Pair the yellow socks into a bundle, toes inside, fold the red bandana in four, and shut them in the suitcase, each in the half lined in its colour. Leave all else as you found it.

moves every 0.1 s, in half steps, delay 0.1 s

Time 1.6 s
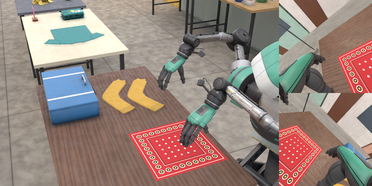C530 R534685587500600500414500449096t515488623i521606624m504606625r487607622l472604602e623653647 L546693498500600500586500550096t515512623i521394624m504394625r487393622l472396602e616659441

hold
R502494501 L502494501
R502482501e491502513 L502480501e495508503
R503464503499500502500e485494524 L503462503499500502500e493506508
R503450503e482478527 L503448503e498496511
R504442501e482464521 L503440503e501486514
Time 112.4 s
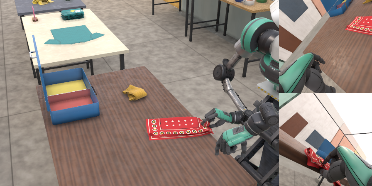C530 R576741581417556494444417496006t515532624i516562626m507543572r490541564l479540558e615710666 L576700479500600500599500485053t515500625i515407626m507457574r490460566l479461560e676684480

R503490500501500493500t500506500i501494500
R503488500501500487500t500505500i501495500
R498486499502500483500t500505500i501494500
R496484499501500477500t500506500i501494499
R496486499501500477500t500506500i501494499
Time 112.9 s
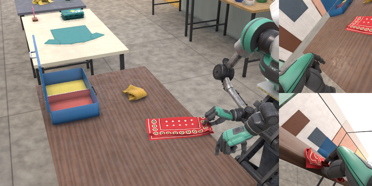C530 R576738581423564494436423495000t515539625i517554626m507543574r490541566l479539559e615709668 L576700479500600500599500485053t515500625i515407626m507457574r490460566l479461560e676684480

R496488499503500481500t500507499i501493498
R497492500501500490500t500506498i500493498
Rt501511496i502487496m500500499r500500498l500501499
R500500500500500500500t501517495i502483494m500500497r500500497l501500497
Ri503483494
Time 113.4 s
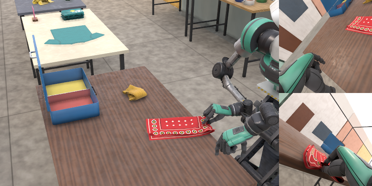C530 R576736580431572495428430495000t515540626i516554626m507543574r490541566l479539559e614709669 L576700479500600500599500485053t515500625i515407626m507457574r490460566l479461560e676684480

Rm500500497r500500497l501501497
Rt502518494m500500497r500500497l501500497
Rm500500497
Rm500500497r499500497l500500498
Rm500500497l500500498
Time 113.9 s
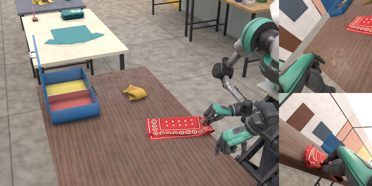C530 R576737580431572495428430495000t516540626i519554626m507544568r491540561l480539554e614709668 L576700479500600500599500485053t515500625i515407626m507457574r490460566l479461560e676684480

R500498500m500500497r500501497
R496488499500500494500m500500497l500501498 L500500506
R486474498501500487500m500500497r500501498 L504502514500498500500
R471454496501500477500m500501498 L507504525
R459440496502502470500r499501499l500501499 L511506533500498500500
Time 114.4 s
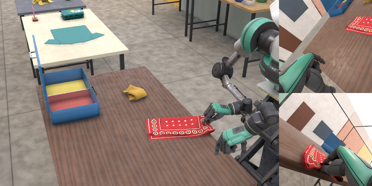C530 R574733580435575495425434495000t516540626i519554626m507544564r490541557l479540552e612708669 L577700481500600501599500485053t515500625i515407626m507457574r490460566l479461560e677685480

R446430495503502466500m500501499e463480491 L511508542500498500500
R437430496503502463500r500501499e456478483 L513510546500496500500
R430428495503500460500r500501499l500501500 L512508547
R427434495503500460500 L512508547500496500500
R425442495503500460500t500517494 L513508546
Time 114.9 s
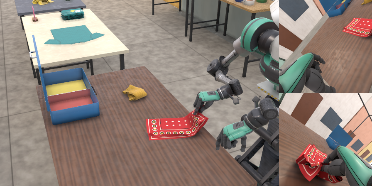C530 R562719579457590497410457495000t516541626i519554626m507545563r490542556l478541551e605704666 L580702491500600500599500487053t515500625i515407626m507457574r490460566l479461560e680687481

R419454496503500460500 L515510547500496500500
R412472495503502460500 L513510546
R407490494503502460500e457470455 L512508547500498500500
R406510495503502460500 L513508546500498500500
R408522497502500462500 L513508549501496498500
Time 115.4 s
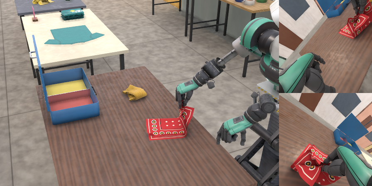C530 R542710578491600500401491495000t516541626i519554626m507545563r490543556l478542551e594698655 L583704502500600500599500490053t515500625i515407626m507457574r490460566l479461560e682689482

R410538496502500462500 L513508546
R416548496502502462500 L513508546500498500500
R426556497502502464500 L513508543500498500500
R438558499502502467500 L511508542500496500500
R455550500503502476500 L508506531
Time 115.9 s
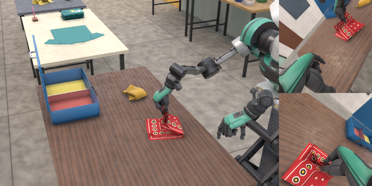C530 R521721577528596501404528495000t516541626i519554626m507545563r490543556l478542551e585687638 L586707515500600500600500493053t515500625i515407626m507457574r490460566l479461560e683692484

R470536501502502486500 L506504521
R486520501 L504502511
R493506502501500498500
R499502502500500500500
hold
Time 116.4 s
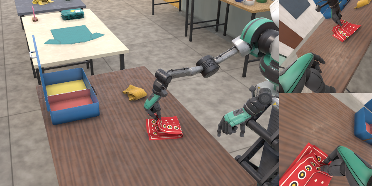C530 R516727577538593502407538496000t516541626i519554626m507545563r490543556l478542551e583683634 L588707519500600500600500494053t515500625i515407626m507457574r490460566l479461560e683693485

hold
hold
hold
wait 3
Rt500507497i499493497m500500502r500500502l500499501
Rt499486500i496515501m500499507r500497503l501497503
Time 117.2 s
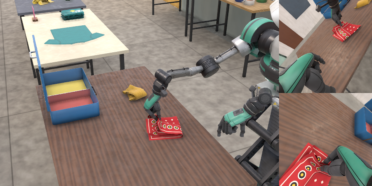C530 R516727577537593502407538496000t515540626i519554626m507545563r490543556l478542551e583684634 L588707519500600500600500494053t515500625i515407626m507457574r490460566l479461560e683693485

Rt500474500i497525500m500499507r500498506l501498507
Rt501469499i498531500m500500506l501499505
Rt500477498i499523498m499500506r500500503l500500503
Ri500512498r500500502l500500502
Rt500497499i500504499r500500502
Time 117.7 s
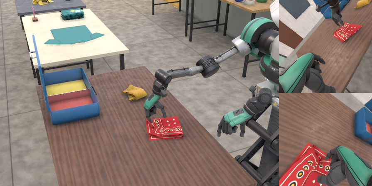C530 R516727577538593502407538496039t515510625i515584626m506544572r490541562l478539557e583684634 L588707519500600500600500494053t515500625i515407626m507457574r490460566l479461560e683693485

Rm500500501r500500502
Rr500500502l501500501
Rr500500502
hold
Rl500500501
R498498499500500503500
R496494499
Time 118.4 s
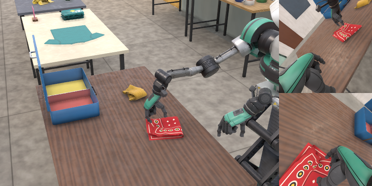C530 R516727577537593502407537496041t515508624i515585626m506544574r490541566l479539559e583684634 L588707519500600500600500494053t515500625i515407626m507457574r490460566l479461560e683693485

R493486499499500510500
R490478499500500518500
R494466500499500528500
R500454503498500533500
R502450513497498534500
